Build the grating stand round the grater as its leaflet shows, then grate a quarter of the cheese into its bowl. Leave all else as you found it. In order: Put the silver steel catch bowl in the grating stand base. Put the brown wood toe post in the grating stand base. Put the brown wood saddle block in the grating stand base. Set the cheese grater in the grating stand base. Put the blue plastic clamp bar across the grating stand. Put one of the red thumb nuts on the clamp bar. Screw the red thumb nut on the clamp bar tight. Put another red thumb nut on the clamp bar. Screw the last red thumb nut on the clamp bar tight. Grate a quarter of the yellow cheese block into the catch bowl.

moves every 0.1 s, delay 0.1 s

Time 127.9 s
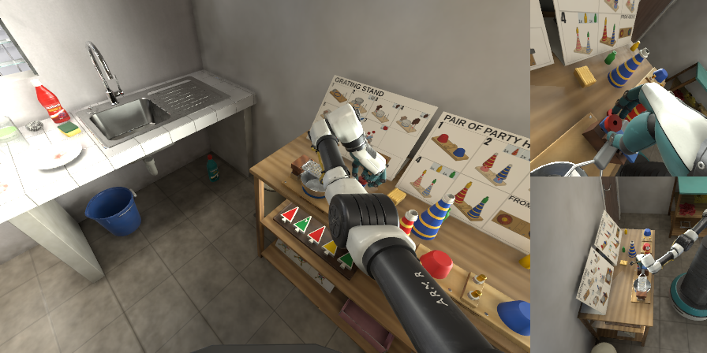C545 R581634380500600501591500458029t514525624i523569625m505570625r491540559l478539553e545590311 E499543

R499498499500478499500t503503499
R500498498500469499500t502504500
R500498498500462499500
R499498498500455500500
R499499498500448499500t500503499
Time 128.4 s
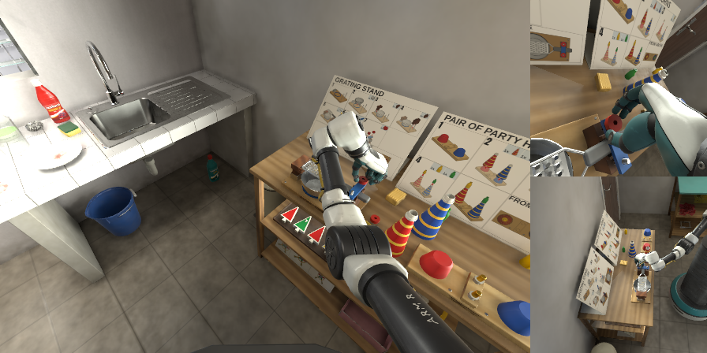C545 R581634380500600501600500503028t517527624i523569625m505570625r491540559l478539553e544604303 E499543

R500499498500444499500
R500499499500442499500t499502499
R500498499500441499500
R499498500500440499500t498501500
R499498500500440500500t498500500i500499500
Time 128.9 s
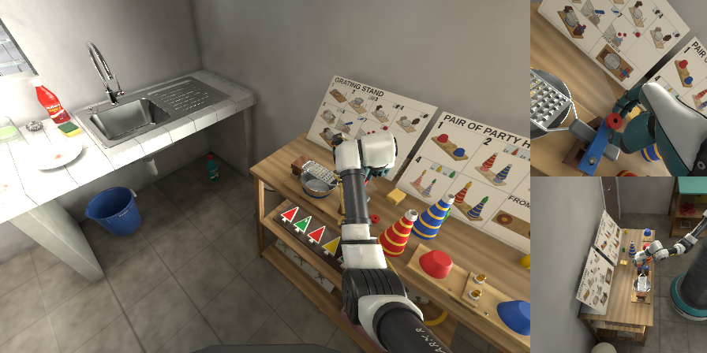C545 R581634380501600501554499584026t517528623i523570625m505570625r491540559l478539553e552620289 E499543

R498498500500440500500t498497500i500501500m501496500r499500508l501500506
R499498499500440500500t499497501
R498498499499440500500t500497501m501496500l500500505
R498498499499441501500t501504500i500498500m500499500r500501501l500500501
R497498498499457502500t501513497i500494499m500495498r500500497l500500498
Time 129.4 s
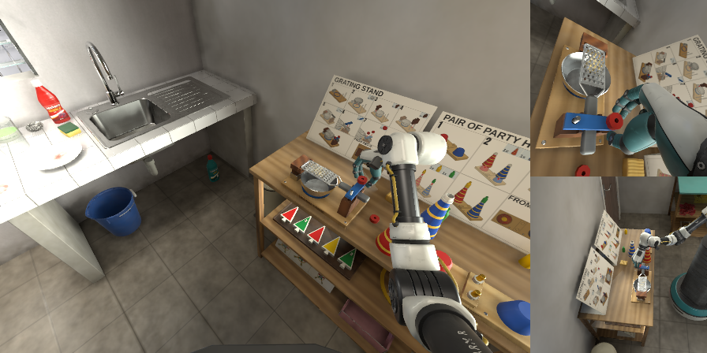C545 R581634381503600501456500590029t515525624i523571625m506568625r490540566l479539559e572616287 E499543

R497498498500498502500t502519494i499491498m500492496
R497498497500537502500i499492498r500500497l501500497
R497498497501556502500t502516495i499491498m500490497r500500497
R498498498501560501500r500500497l501501498
R498498499500561501500r500500497l500500498
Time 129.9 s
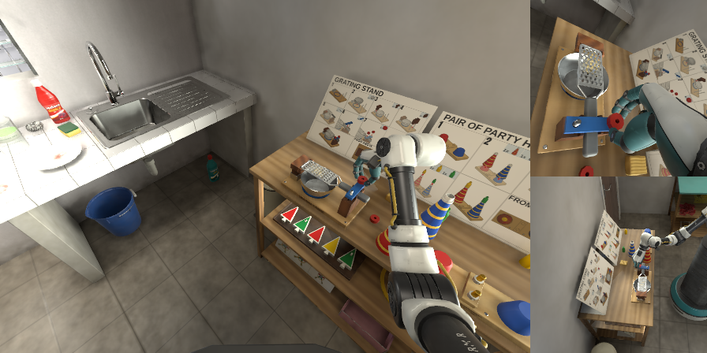C545 R580634380501600502481499598021t514532623i524568625m506567625r490540562l479539556e572617286 E499543

R498498499500561501500r500500497l500500498
R499498499500561501500
R499498499500561500500r500501498l500501498
R499498499500561500500
R499498499500559500500t502514496m500493497r500501498l500501498
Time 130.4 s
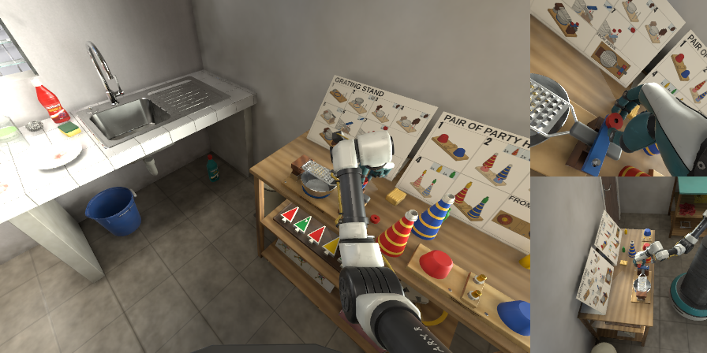C545 R581634380500600501575499566021t516531623i524568625m506566625r490540558l479540553e551619290 E499543

R500498499500557500500r500501498
R500498499500554500500t501511497i499494499m500495498r500501499
R500498499500545500500t500504499i500499500m500499500r500500501l500500501
R500498499500538500500t501500500i500503500m500503501
R501498499500532500500t501498500i500505500m500505501
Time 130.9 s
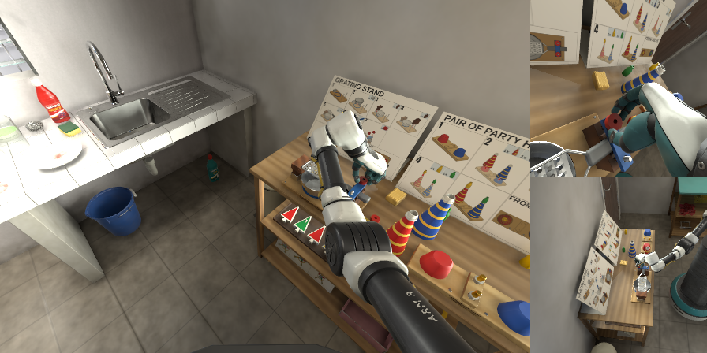C545 R581634380501600501599500483022t514529624i524567625m506564625r490541557l478541552e544602304 E499543

R501498499500511500500
R500498499500486500500i500499500
R499500499500470500500t503502499i500498500
R499499499500461500500
R499499499500453500500t501503499
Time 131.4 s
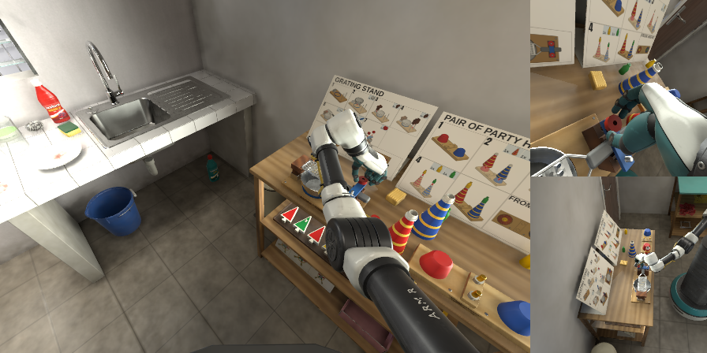C545 R581634380501600501599499490029t516525624i524570625m507569625r490541558l478541552e544600305 E499543

R499498498500447500500
R499498498500443499500
R500498499500440499500
R499499499500439499500
R499498500500440500500t499498500m500501500
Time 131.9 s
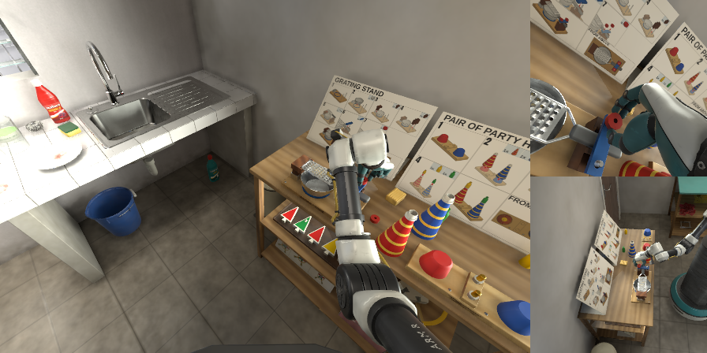C545 R581634380501600501567499575027t516528623i524570625m506569625r490541558l478541552e549618291 E499543

R498498500500441500500
R499498500500440500500t499501501i499501500m500495500r500499508l501498507
R498498499500440500500t499501501
R499498499500440501500t499502501m500498500
R498498499499441501500t500503500i500501500m500501499
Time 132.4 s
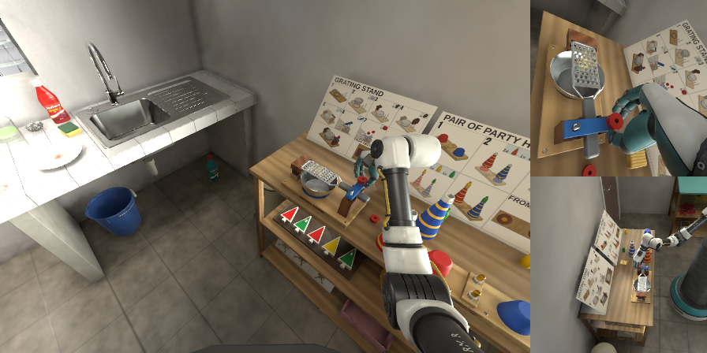C545 R581634381502600501471500596027t515527624i524571625m506568626r490540565l479539559e570618286 E499543

Rt500504500
R497497498500507502500t500504500
R498498498501543502500t500504499i500499500m500497499
R498498498501558501500t501510497i500495499m500493498r500501498l500501498
R499498499501560501500t502515495i499492499m499489497r500500497
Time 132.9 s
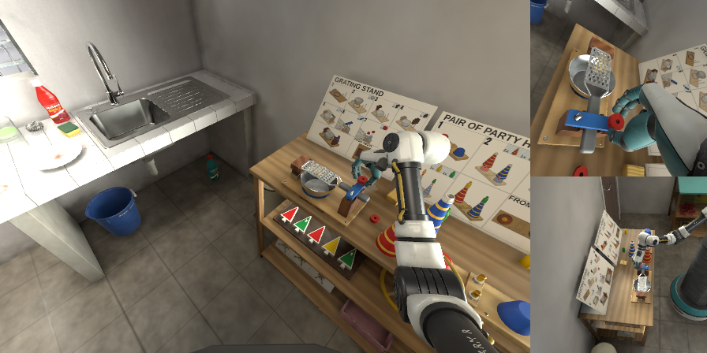C545 R580634380501600501465499594025t515530624i524571625m506569625r490540566l479539559e574615288 E499543

R498498500500561501500t503516494i499492498m499489496r500500497l501500497
R498498500500561501500t503516495i499492499r500500497l501500498
R498498500500561500500i499492498m500491497r500500497l501500498
R499498500500560500500r500500497l500500498
R499498500500560499500t502517494r500500497l500500498
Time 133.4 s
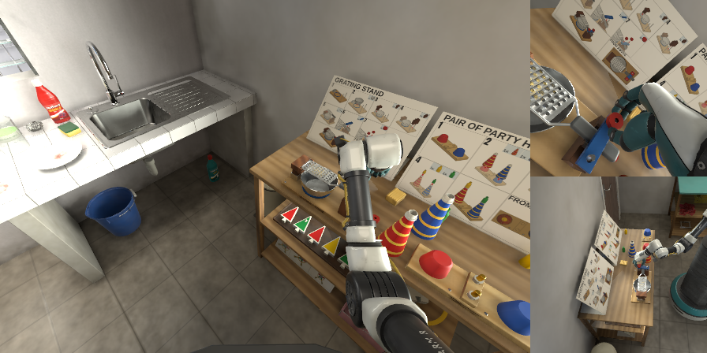C545 R581634380500600501563499578020t515532624i524568625m506566624r490540561l479540555e554620288 E499543

R500498500500560499500
R500498499500557500500r500501498l500501498
R501498499500553500500t501511497i499496499m500496499l500500499
R501497499500544500500t500502500i500499500m500499500r500500501l500500501
R501497498499538500500t500499500i500502500m500502500
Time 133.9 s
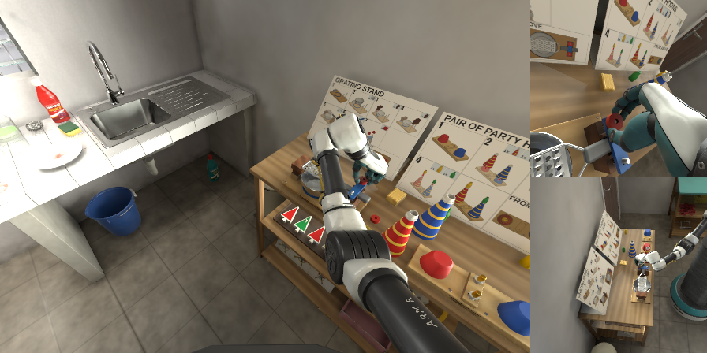C545 R581634381500600502600500494021t515530624i523567624m506565624r491541558l479540553e545606302 E499543

R501498498500532500500t501498500i500505500m500504500
R500498498500520500500i500504500m500504500
Ri500499500
hold
Rt503502499
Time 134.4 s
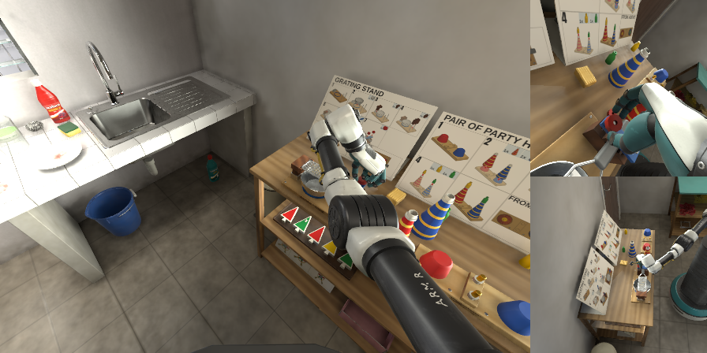C545 R581634380501600502591500459029t513526624i524570624m506569625r491540559l479540554e544590310 E499543

hold
R500498499500492500500t503502499
R500498499500480500500t503503499
R499498498500471499500
R499498498500463499500
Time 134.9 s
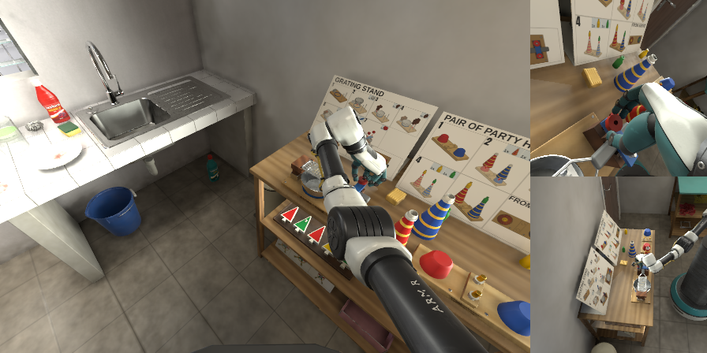C545 R581634380500600501597500475028t516525624i524569624m506569625r491540559l479540554e544595308 E499543

R499498498500455499500t501503500
R500498498499449499500t500503500
R500498498499445499500
R500498499500445499500
R499498499500445499500t499502500
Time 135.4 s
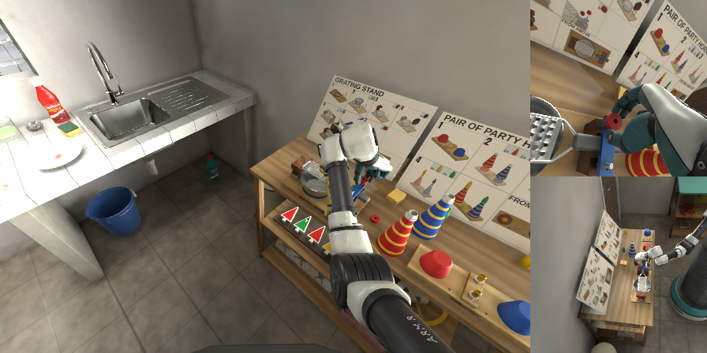C545 R581634380500600500584499554026t517527624i524569625m506569625r491540559l479540554e547615294 E499543

R499498500500444499500t499501500
R499498500500443500500t498501500i500499500
R499498499500443500500t498498501i500502501m501496501r499500507l500499505
R499498499500444500500
R498498499500444501500t500498500m500496500
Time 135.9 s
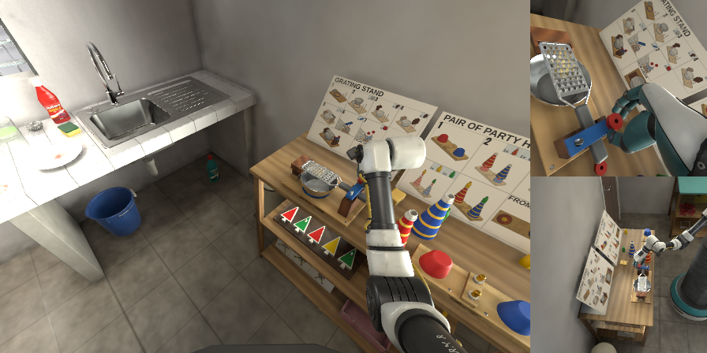C545 R581634380502600501504499600027t515527624i524571625m506568625r490540563l479539557e563621286 E499543

R498498499499444501500t500505499i500497500m500499499r500500501
R497498499499467501500t501513497i499493499m500495498r500500498l501501498
R497498498500507501500t502519495i499490498m500492497r500500497
R497498498500541502500t502517495m500492497r500500497l501501497
R497498498501555502500t502518494i499491497m500490496r500500497
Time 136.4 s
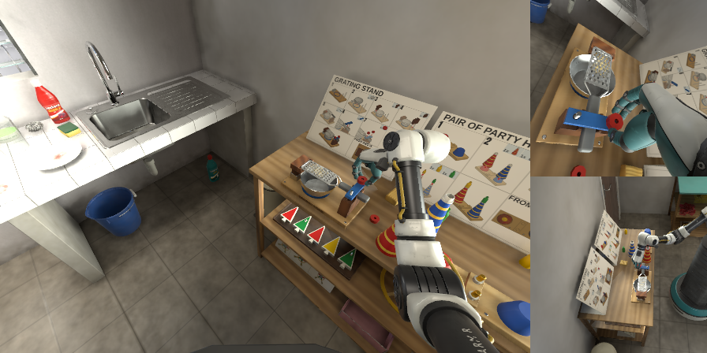C545 R580634380502600501462499593021t514531624i524568625m506566625r490540564l479540557e574614288 E499543

R498498499501557502500t504517494r500500497l500500498
R498498499500557501500r500500497l500500498
R499498499500557501500r500500497l500500498
R499498500500557500500
R499498500500557500500t503517495i499490498r500501497l500501498
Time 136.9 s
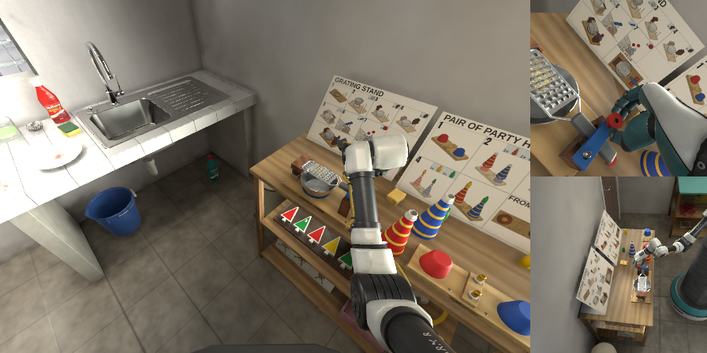C545 R581634380500600501553499585020t515532623i524569625m507566625r490540559l479540554e556621287 E499543

R499497500500558500500
R500498500500557500500
R500498499500556500500t503518494i498492498m499492497r500501499l500501499
R500498499500550500500t502511497i499496499m500496499
R500498499500544500500t500501500i500501500m501500500r500500501l500500501
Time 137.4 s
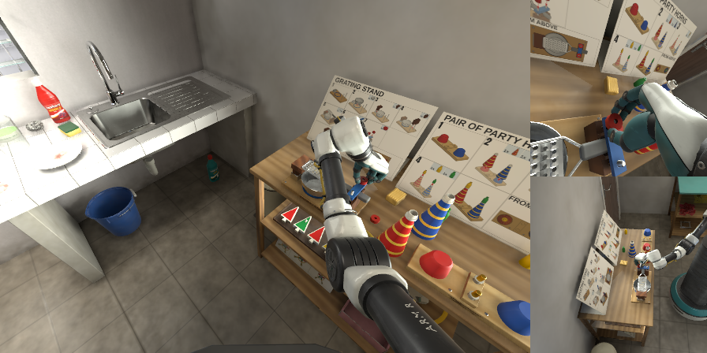C545 R581634381500600502600500505020t515530624i524567625m506564624r490541557l478542552e545609300 E499543

R501498499500538500500t500499500i500503500m501503500r500499501l500499501
R501498498t501497500i500505500m500504500
R500498498499496500500i500503500m500504500
R499498498499475499500i501500500
R499498498500462499500i500499500m500501500
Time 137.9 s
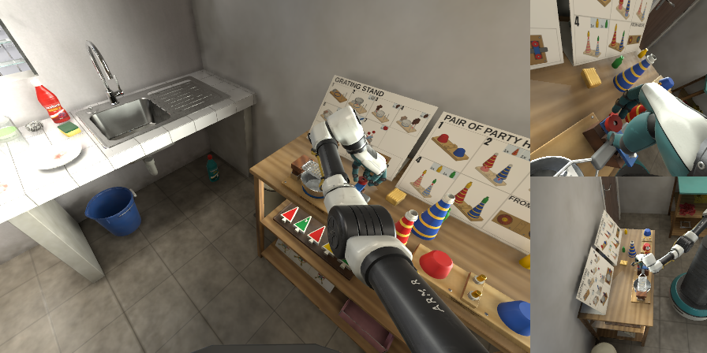C545 R581634380500600501597500474030t514525624i524571625m507569625r490541558l478541552e544595308 E499543

R499498498500454499500t501501499i500499500
R499498498500448499500
R499498499500445499500
R500498499500444499500
R500498499500444499500t500498500r500500502l501500502
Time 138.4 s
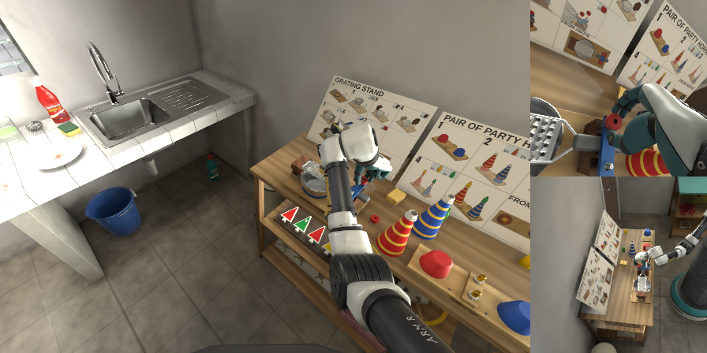C545 R581634380501600501584499554028t515526623i524570625m507569625r490541558l478541552e546615294 E499543

R499498499500444499500t500497501m500501500r500500504l501499504
R499498499500444500500i500501500r500499504l500500503
R499498499499444500500t500503501i499496501m499496501r500500506l500499505
R499498499499443500500i499496500
R498498500500444500500t500505500i500499500m500495500l501499503
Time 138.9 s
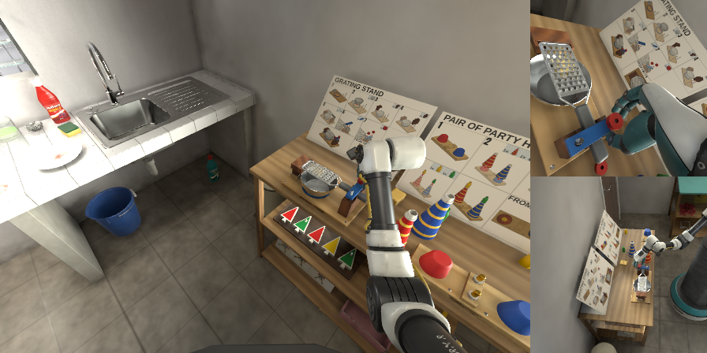C545 R581634380502600501504499600029t515525624i524570626m506568625r490540564l478540558e563621286 E499543

R498498499500444501500t500505500m500501500
Rt500505500
R498498498500507501500t500500499i500498500m500498500
R498499498500541501500t500506498i499495499m500493498r500500499l500500499
R498498498500554501500t501512496i499492498m500490496r500500497l500500497
